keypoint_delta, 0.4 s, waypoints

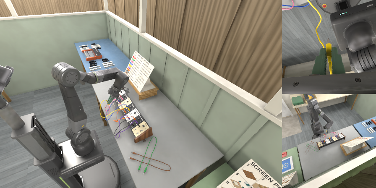R -227 740 765, -49 85 -19, 28 -6 -96, 9. Base. Camera 1012, 2 65 76, 100 -2 0

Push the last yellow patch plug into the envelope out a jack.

R593603521524513505524517525 B500500500
